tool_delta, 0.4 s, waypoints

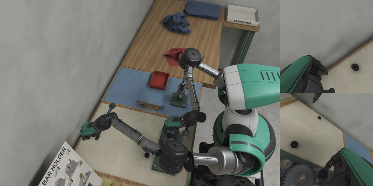R 197 1067 795, -3 100 1, -89 -3 45, 11, tips 15 28 124, 15 62 125, 7 45 62, -10 43 56, -22 42 51. L -199 1040 747, -1 100 0, 97 1 -25, 22, tips 15 -21 124, 15 -73 125, 6 -43 74, -10 -41 65, -21 -39 59. Base. Camera 1142, 3 70 72, 100 -4 0

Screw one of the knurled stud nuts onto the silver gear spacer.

R500498500499495603489t502516496i503484494m500499501r500500499l500500500 L500499500500500500501t500500500i500500500m500500500r500500499l499500500 B500500500
